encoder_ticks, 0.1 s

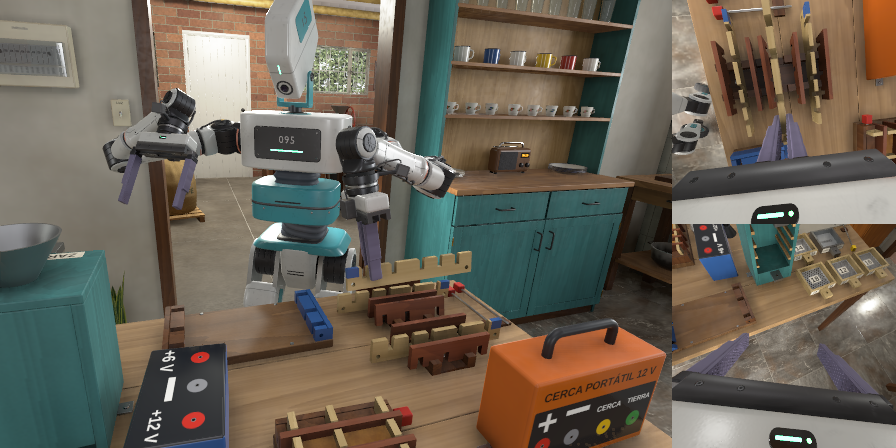R joints 75 48 -48 125 -116 108 62, 492 -215 231, 57 0 -82, 0 -100 0, 128. L joints 80 39 -62 80 -113 115 154, 545 316 143, 3 20 -98, 85 51 13, 9. Torso joints 349. Base. Camera 1302 382 486, -93 -18 -31, -20 98 4
2898,2589,1498,3475,725,3273,2750,128,2956,2490,1346,2962,760,3357,3804,9,349,0,0,2048

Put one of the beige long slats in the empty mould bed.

2897,2590,1499,3475,725,3272,2749,128,3017,2477,1285,2880,837,3354,3768,0,349,0,0,2048
